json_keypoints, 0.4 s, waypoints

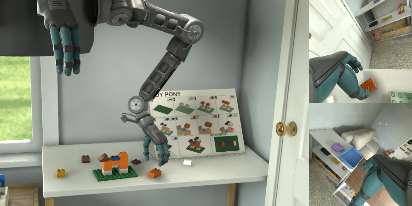R 632 -72 1355, 0 0 -100, 100 0 0, 96, tips 15 -12 123, 21 106 124, 4 106 125, -13 107 122. L 50 407 850, 0 0 -100, -90 -44 0, 56, tips 15 -11 124, 23 -82 126, 6 -82 125, -10 -40 66. Base. Camera 1579 -300 1535, -88 40 -26, 41 91 3
{"right": {"points": [632.0, -72.3, 1475.0, 573.9, -72.3, 1355.1, 689.9, -72.2, 1355.0], "thumb": [14.9, -12.0, 123.1], "index": [21.1, 105.6, 124.2], "middle": [3.9, 106.3, 125.3], "ring": [-12.5, 106.7, 121.6]}, "left": {"points": [50.1, 406.8, 970.0, 15.9, 390.4, 850.0, 84.3, 423.5, 850.0], "thumb": [14.6, -11.0, 124.4], "index": [23.3, -82.0, 125.6], "middle": [6.3, -82.0, 125.0], "ring": [-9.9, -39.9, 65.5]}, "base": [0.0, 0.0, 0.000]}

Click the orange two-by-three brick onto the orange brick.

{"right": {"points": [632.0, -72.2, 1475.1, 573.9, -72.2, 1355.1, 689.9, -72.1, 1355.0]}, "left": {"points": [49.8, 406.0, 956.0, 16.1, 388.4, 836.0, 83.5, 423.9, 836.0], "thumb": [14.7, -11.1, 124.4], "index": [23.3, -82.0, 125.5], "ring": [-9.9, -39.9, 65.6]}, "base": [0.1, 0.0, 0.000]}
